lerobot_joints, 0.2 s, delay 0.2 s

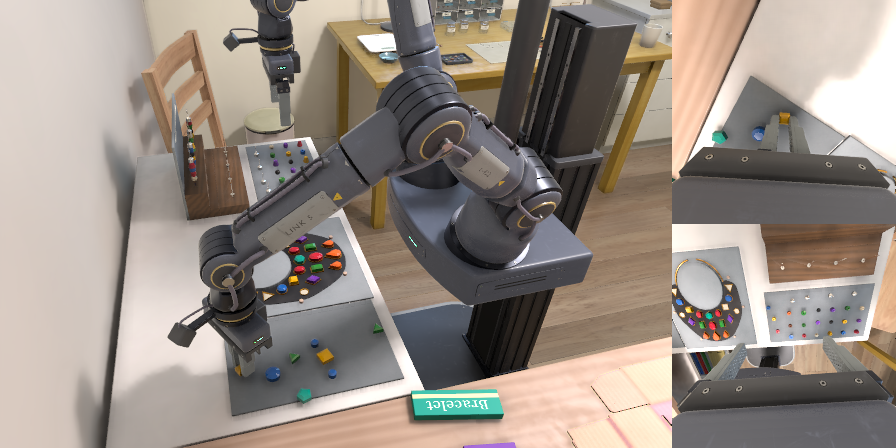R joints -12 12 6 99 -21 77 24, 408 -178 1034, 0 0 -100, 0 -100 0, 110. L joints 6 46 -5 76 -19 56 29, 565 300 828, 0 0 -100, 47 -88 0, 14. Torso joints 464. Camera 555 830 1497, -21 -77 -61, -97 26 0
{"right_j1.pos": -12.2, "right_j2.pos": 11.9, "right_j3.pos": 5.6, "right_j4.pos": 98.7, "right_j5.pos": -20.8, "right_j6.pos": 76.7, "right_j7.pos": 23.8, "right_grip.pos": 100, "left_j1.pos": 5.8, "left_j2.pos": 46.2, "left_j3.pos": -5.5, "left_j4.pos": 75.9, "left_j5.pos": -18.9, "left_j6.pos": 56.0, "left_j7.pos": 29.1, "left_grip.pos": 12, "t1.pos": 463.8}

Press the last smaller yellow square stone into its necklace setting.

{"right_j1.pos": -12.2, "right_j2.pos": 11.9, "right_j3.pos": 5.6, "right_j4.pos": 98.7, "right_j5.pos": -20.8, "right_j6.pos": 76.6, "right_j7.pos": 23.8, "right_grip.pos": 100, "left_j1.pos": 0.1, "left_j2.pos": 42.4, "left_j3.pos": -5.1, "left_j4.pos": 81.9, "left_j5.pos": -20.1, "left_j6.pos": 56.3, "left_j7.pos": 31.6, "left_grip.pos": 0, "t1.pos": 463.8}
